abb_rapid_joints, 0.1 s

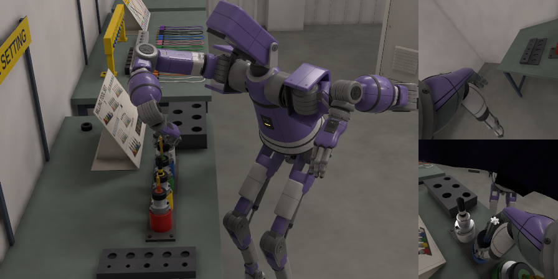R joints 138 41 -118 103 124 -96 -96, 395 -213 159, 3 -38 -92, -92 35 -17, 44, tips 16 18 124, 24 76 125, 7 78 125, -10 42 56. L joints 104 117 -47 128 98 -74 27, 334 428 323, 0 0 -100, -99 -17 0, 96, tips 15 12 123, 21 -106 124, 4 -106 125, -13 -107 122. Torso joints 385. Base. Camera 1569 1148 1217, -62 -60 -50, -69 73 -1
T_ROB_R: MoveAbsJ [138.2,41.0,-117.5,103.3,123.7,-95.6,-96.2], vmax, fine, tool0;
T_ROB_R: g_MoveTo 43.6;
T_ROB_R: Set_thumb [16.3,18.4,124.4];
T_ROB_R: Set_index [24.0,76.1,125.1];
T_ROB_R: Set_middle [7.0,78.0,125.0];
T_ROB_R: Set_ring [-9.8,42.2,55.8];
T_ROB_L: MoveAbsJ [103.7,117.2,-47.2,127.7,97.7,-73.8,26.6], vmax, fine, tool0;
T_ROB_L: g_MoveTo 96.0;
T_ROB_L: Set_thumb [15.1,12.0,123.1];
T_ROB_L: Set_index [21.1,-105.7,124.2];
T_ROB_L: Set_middle [4.0,-106.2,125.3];
T_ROB_L: Set_ring [-12.5,-106.9,121.5];
Set_torso [384.8];
Set_base [0.0,0.0,0.0];

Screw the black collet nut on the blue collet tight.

T_ROB_R: MoveAbsJ [138.1,45.9,-117.9,100.0,129.2,-89.2,-81.5], vmax, fine, tool0;
T_ROB_R: g_MoveTo 29.0;
T_ROB_R: Set_thumb [16.6,37.9,120.4];
T_ROB_R: Set_index [22.5,65.7,123.5];
T_ROB_R: Set_middle [6.4,66.7,122.3];
T_ROB_R: Set_ring [-9.8,42.2,55.7];
T_ROB_L: MoveAbsJ [103.7,117.2,-47.3,127.6,97.6,-73.7,26.5], vmax, fine, tool0;
Set_base [0.0,0.1,0.0];
